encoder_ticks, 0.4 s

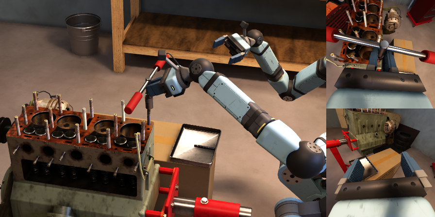R joints 31 24 -10 126 -121 60 -25, 571 -180 987, 66 75 -7, 72 -61 33, 94. L joints 116 56 -95 91 -111 57 40, 745 407 1139, 87 -3 -49, -4 -100 0, 17. Torso joints 82. Camera 440 1823 2032, 16 -82 -56, -98 -20 2
2400,2317,1935,3485,667,2731,1764,94,3370,2688,968,3085,788,2693,2506,17,82

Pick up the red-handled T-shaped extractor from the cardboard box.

2399,2317,1935,3486,668,2730,1764,94,3372,2690,968,3091,785,2697,2510,0,82
